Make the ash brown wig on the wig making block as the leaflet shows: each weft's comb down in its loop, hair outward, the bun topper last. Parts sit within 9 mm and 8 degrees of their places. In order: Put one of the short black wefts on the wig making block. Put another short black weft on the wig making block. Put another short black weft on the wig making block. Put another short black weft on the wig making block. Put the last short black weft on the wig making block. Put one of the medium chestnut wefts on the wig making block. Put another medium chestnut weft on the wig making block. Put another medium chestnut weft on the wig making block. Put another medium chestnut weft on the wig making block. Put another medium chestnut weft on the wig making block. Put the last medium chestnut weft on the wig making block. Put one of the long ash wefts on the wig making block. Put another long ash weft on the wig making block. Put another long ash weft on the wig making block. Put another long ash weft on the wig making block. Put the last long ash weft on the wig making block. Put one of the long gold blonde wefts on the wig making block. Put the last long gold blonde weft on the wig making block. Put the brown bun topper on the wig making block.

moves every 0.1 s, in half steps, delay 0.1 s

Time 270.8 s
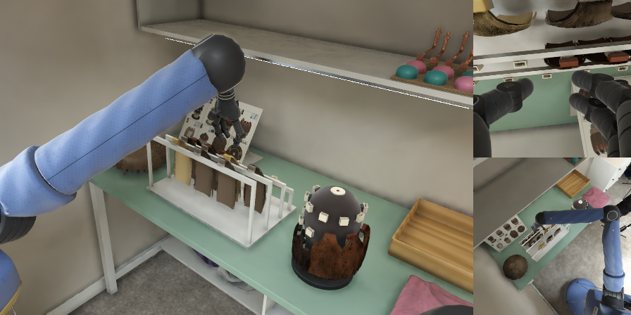C528 R500655572511597521436491577044t500466677i515532679m485533678e492552445

R483510520506516503500
R491504509
R496498500502502500500
hold
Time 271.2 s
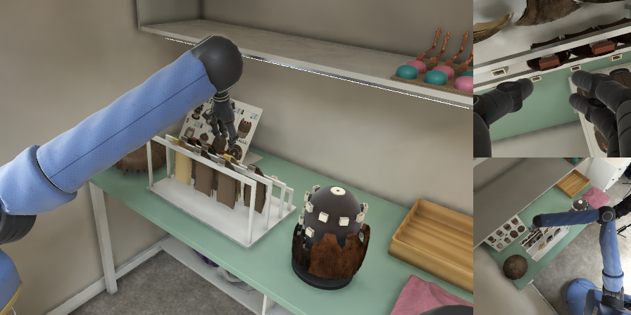C528 R498657576512597523445488582044t500466677i515532679m485533678e491553448

hold
hold
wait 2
R499494496
hold
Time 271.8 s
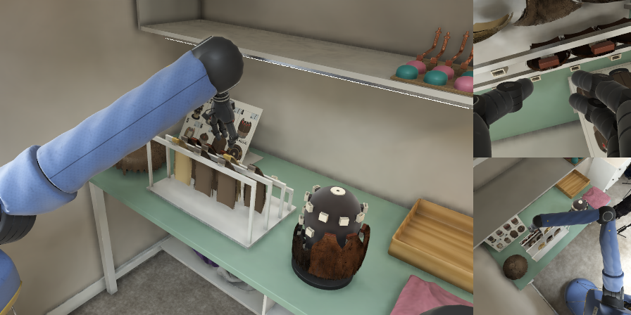C528 R498657575512597523445487582044t500466677i515532679m485533678e492553447

hold
hold
R496512500t500502499i500498499m500498499
R494526497t500505499i500496499m500496499
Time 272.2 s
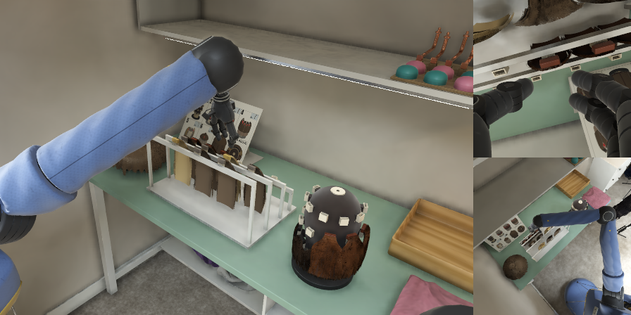C528 R498658575512597523445487582044t500466677i515532678m485532678e492553447

R496536498t500501500i500498500m500499500
R496534498500500500500t500503500i500497500m500498500
R496530498t500501500i500499500
R496524498t500503500i500498500m500498500
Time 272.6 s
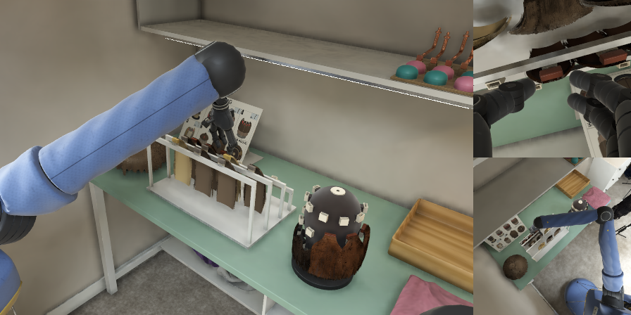C528 R497666575512597522445488582038t500470676i515529678m485530678e493557449

R498518498500500500500t500500501i500500501m500499500
R498512498i500501500
Rt500499500i500501500
hold
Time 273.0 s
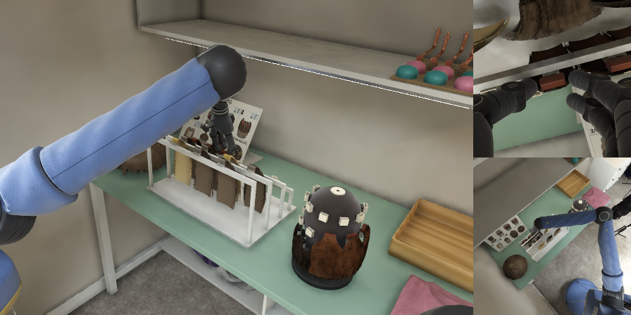C528 R497669575512597522445488582036t500471677i515529678m485529678e493558450

Rt500504500i500495500m500497500
Rm500496500
Rt500504500i500495500m500496500
Rt500505500i500495500m500496500
Ri500495500m500496500
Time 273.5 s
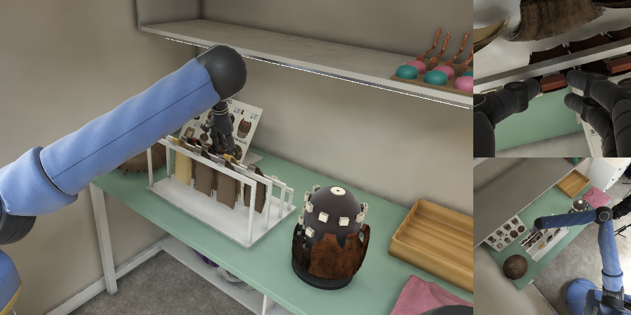C528 R497670575512597522445488582028t500475677i515525678m485525678e494558449

Rt500500501m500496500
Rt500501499i500498499m500501500
Rt500505498i500496498m500499499
Rt500508497i500495498m500497499
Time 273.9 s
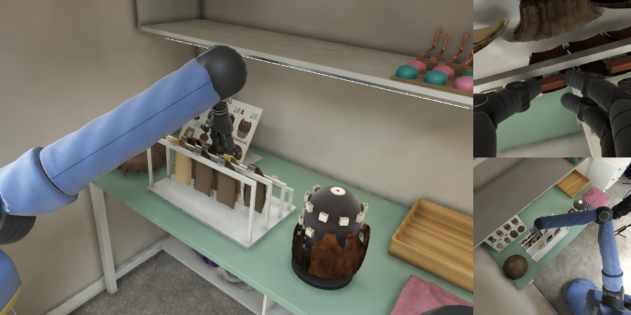C528 R497669575511597522445488582025t500475677i515523679m485523678e494558449

Rt500509497i500493498
hold
Rt500507498i500492498m500498500
hold
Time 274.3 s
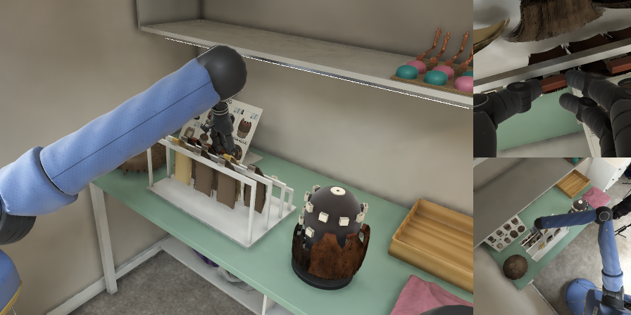C528 R497670575511597522445488582021t500478676i515524678m485519677e494558449

hold
R498486500
R498474500
R498460498
R498446498
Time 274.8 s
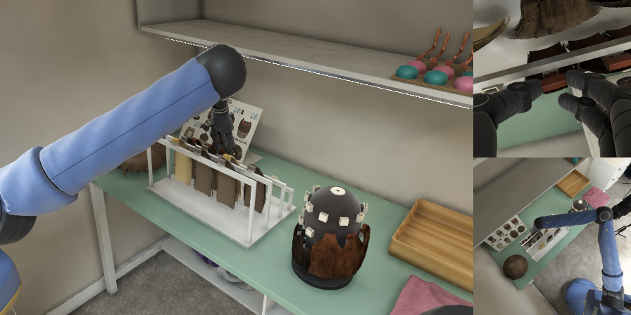C528 R497666575511597522445488582020t500478676i515524679m485518677e493556448

R510430497499494496500i500490497m500499499
R525420497499488494500
R539410491499478490500
R555402483498470486500e485468478
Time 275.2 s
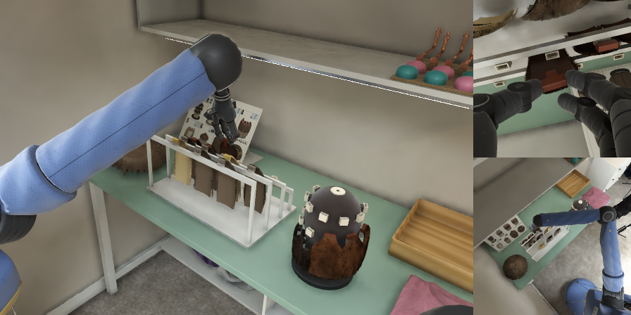C528 R501652575513596523439490578020t500478676i515524679m485517676e490549445

R560404467494462483500e487468472
R564416453492456481500
R560436437488452480500
R558454424486450480500
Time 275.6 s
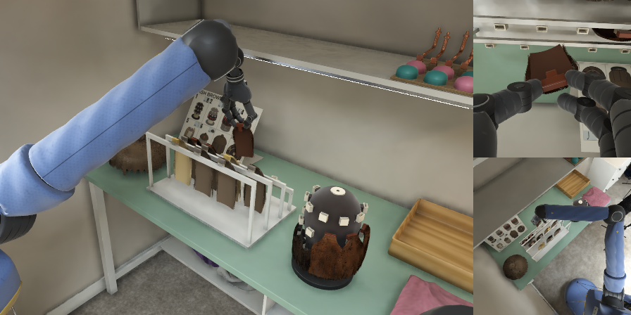C528 R515633567518595524417501556020t500478676i515524679m485517676e488541435

R551470416484448482500
R547480411484448484500
R541484412484450486500
R539486412482452486500
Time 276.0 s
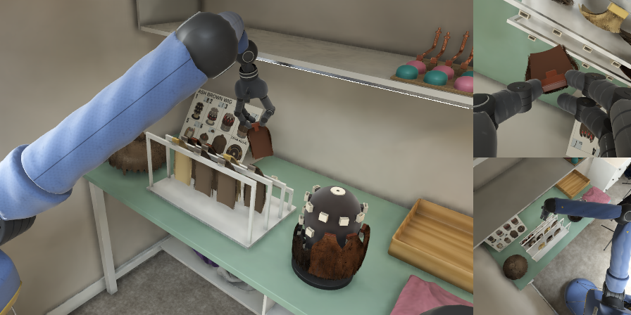C528 R527627549521595522403517519020t500478676i515524679m485517676e488538420

R533490409482450486500
R529492409481450488500
R524496402481450490500
R518498399481450492500
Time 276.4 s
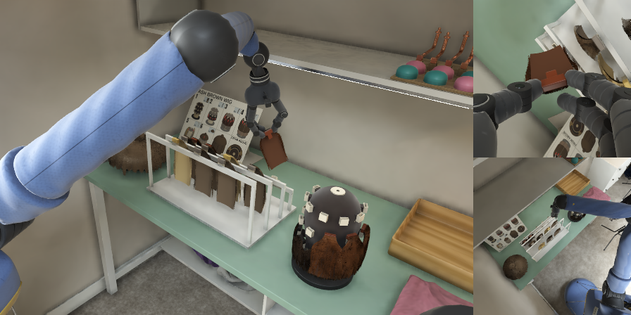C528 R535626529523596518406526480020t500478676i515524679m485517676e487535405

R509504394481448494500
R497512393480446496500
R486520385480444498500
R476528384480446502500
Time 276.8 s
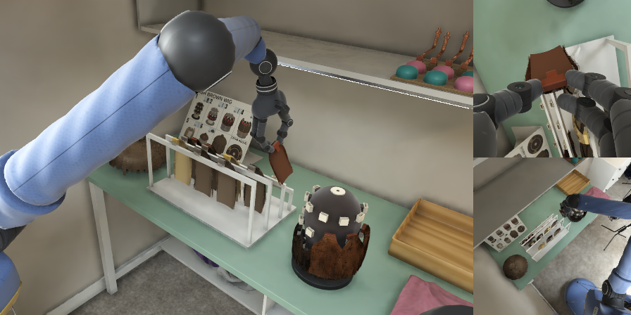C528 R536629506521597514423525441020t500478676i515524679m485517676e485535386

R470536381481444504500
R470542381481442504500
R478544382483442504500
R488544384486442502500
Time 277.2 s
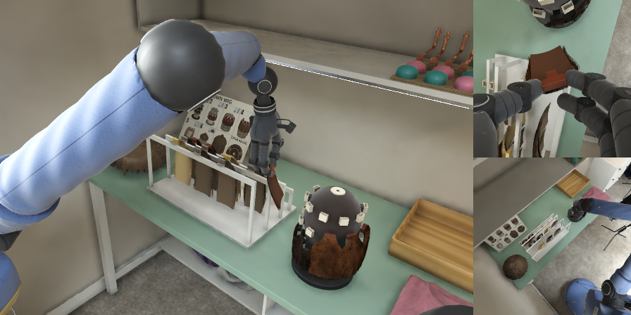C528 R531638480515599509456515412020t500478676i515524679m485517676e481536367

R502544389486444500500
R515542397488446497500
R527538411491448495500
R536536420491450493500
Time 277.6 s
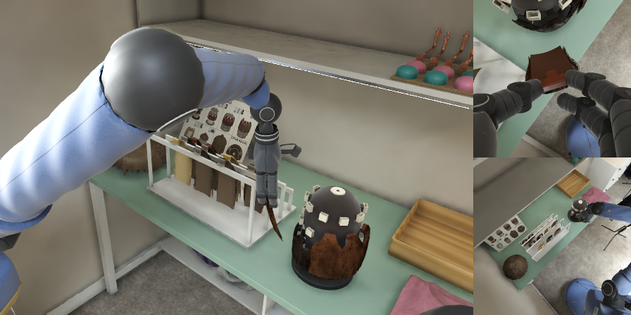C528 R533648457513599506496507400020t500478676i515524679m485517676e475536353

R540530434493458491500e507532461
R540526455495466491500e519546462
R541520481499476490500e520534484
R542508505501488490500e518518504
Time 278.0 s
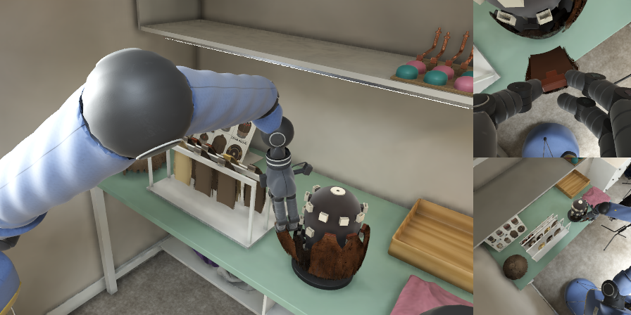C528 R542655445516598507526502403020t500478676i515524679m485517676e476542345

R541502523503496488500
R542502531505500489500
R537500529505500491500
R526498521505500493500
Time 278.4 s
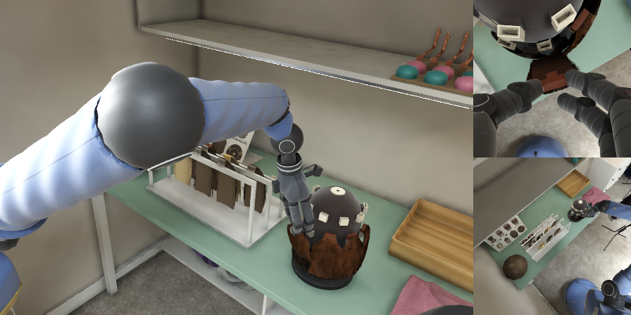C528 R552656450523597510530503405020t500478676i515524679m485517676e480544348

R511496511
hold
hold
R498498498
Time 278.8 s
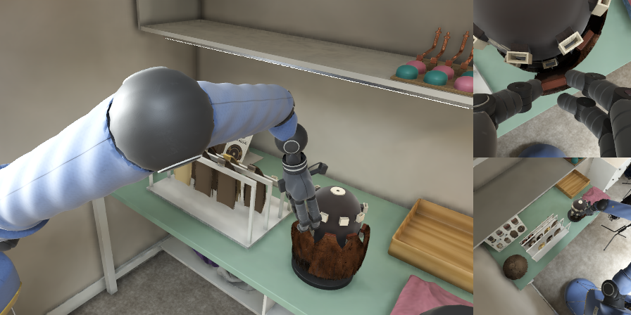C528 R554656452525596512530504405020t500478676i515524679m485517676e481545349

hold
hold
hold
R498498502
hold
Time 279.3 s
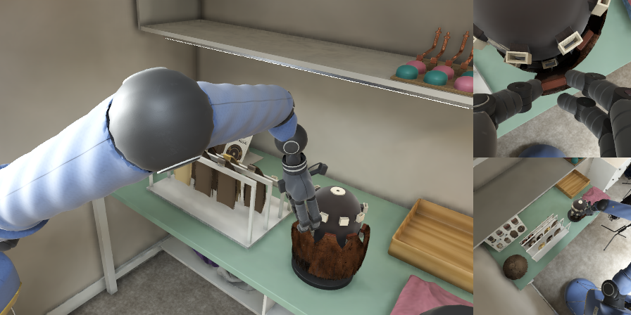C528 R555656452525596512530504405020t500478676i515524679m485517676e481545349

hold
hold
R507502505
R517506510502500500500
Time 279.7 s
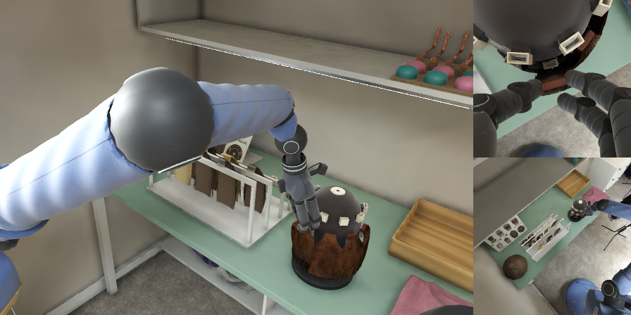C528 R555657452525596512530504405020t500478676i515524679m485517676e482545350

R519508512t500505499i500489497
R515506510
R507508507
R500510502
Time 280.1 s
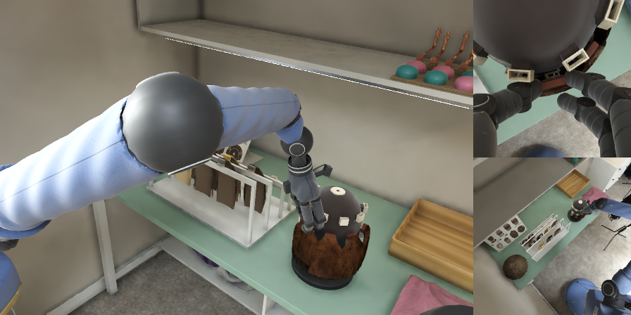C528 R559659455525596512530504405020t500478677i515523678m485517676e484547352

R498510500
R498510500
R498510500i500491497m500501501
R498510500
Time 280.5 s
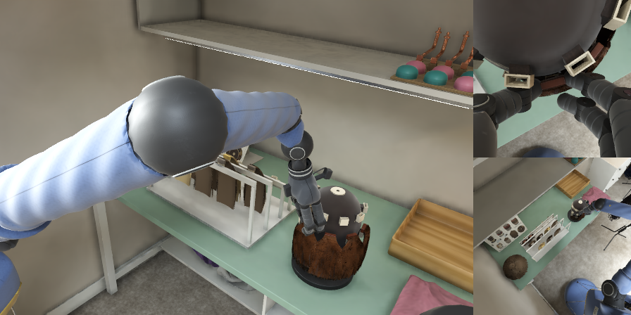C528 R559662455525596512530505405020t500477677i515523678m485517676e485548352

R498508498i500492497
R498508498t500505498
R498504500
Rt500505499
